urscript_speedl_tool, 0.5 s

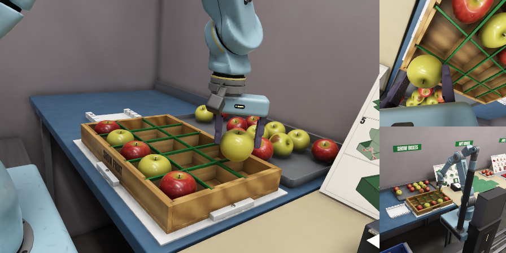R 75 184 525, 0 100 0, -100 0 9, 64. Base. Camera 299, 2 30 95, 100 -8 0

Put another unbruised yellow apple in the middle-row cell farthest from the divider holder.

speedl(in_tool([0.054, 0.069, 0.085, 0.01, 0.00, 0.11]), a=5)
rq_move(40)
set_base([0.000, 0.000, 0.000])
